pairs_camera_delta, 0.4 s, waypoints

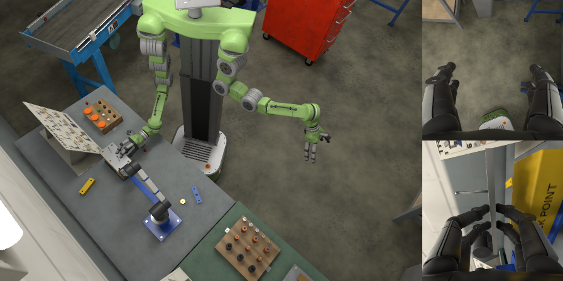R -494 80 1544, -67 66 -32, 4 47 88, 5, tips 18 -11 145, 18 10 146, -18 11 147, -18 -10 145. L 541 47 1440, 38 69 61, -64 67 -37, 126, tips 18 74 147, 18 -74 147, -18 -74 147, -18 74 147. Base. Camera 1505, 4 -51 -86

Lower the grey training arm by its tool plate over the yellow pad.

R: position x=+1 y=+1 z=-1 rotation rx=-0.1 ry=+0.0 rz=-0.2 grip=+25 thumb thumb_x=+0 thumb_y=-16 thumb_z=+1 index index_x=+0 index_y=+14 index_z=+0 middle middle_x=+0 middle_y=+14 middle_z=-1 ring ring_x=+0 ring_y=-15 ring_z=+0 | L: position x=+0 y=+1 z=+0 index index_x=+0 index_y=+0 index_z=+0 middle middle_x=+0 middle_y=+0 middle_z=+0 | base forward=+0 left=+0 turn_left=+0.0
